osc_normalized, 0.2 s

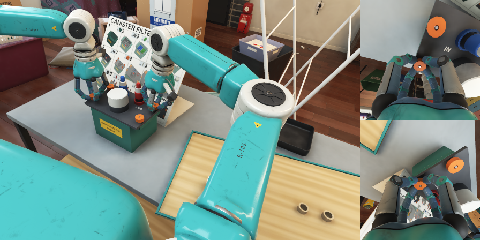R 523 -28 138, 3 17 -98, 0 98 17, 19, tips 0 -15 121, 16 0 122, 0 17 123, -17 0 122. L 490 167 136, 0 0 -100, 79 -61 0, 20, tips 0 16 122, 17 0 122, 0 -17 122, -16 0 122. Base. Camera -12 -280 566, 74 23 -63, 35 -94 6

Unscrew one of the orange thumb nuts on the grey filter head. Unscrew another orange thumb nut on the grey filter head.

[-0.002, 0.005, 0.001, -0.021, -0.125, 0.652, 0.93, 0.000, 0.000, 0.000, 0.000, 0.000, 0.000, 0.000, 0.000, 0.000, 0.000, 0.000, 0.000, 0.000, 0.000, 0.000, -0.001, 0.002, 0.660, 0.92, 0.000, 0.000, 0.000, 0.000, 0.000, 0.000, 0.000, 0.000, 0.000, 0.000, 0.000, 0.000, 0.000, 0.000, 0.000]
